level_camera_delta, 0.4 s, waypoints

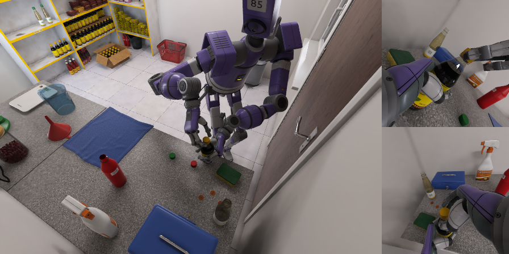R 64 590 434, 57 78 -26, -52 10 -85, 37, tips 13 21 124, 25 73 125, 8 74 125, -10 40 61. L 42 692 427, -93 26 -27, -28 0 96, 15, tips 16 -29 122, 22 -64 123, 4 -52 123, -12 -58 119. Camera 1632, 0 76 65, 100 0 0

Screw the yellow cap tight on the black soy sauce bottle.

R500500500500500500499t501499500i499499500m500499500r500500505 L500500500500500499485t500490499i499507499m500500501r500501500
